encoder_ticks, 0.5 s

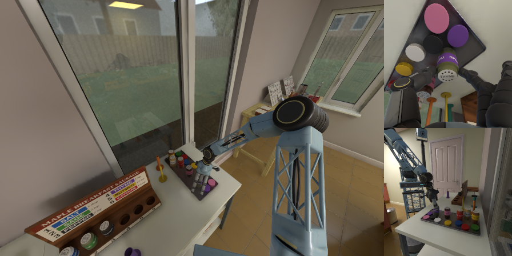R joints 14 47 43 117 -39 26 -125, 590 262 95, -3 24 -97, -100 2 3, 50, tips 0 -39 176, 30 122 159, 0 34 178, -30 122 159. Torso joints 706. Base. Camera 27 219 929, 81 14 -57, 17 -99 0
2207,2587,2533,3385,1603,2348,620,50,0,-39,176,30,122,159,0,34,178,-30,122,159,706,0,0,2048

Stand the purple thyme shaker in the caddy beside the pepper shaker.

2205,2513,2604,3406,1660,2394,648,34,0,-18,171,30,107,170,0,5,169,-30,107,170,706,0,0,2048
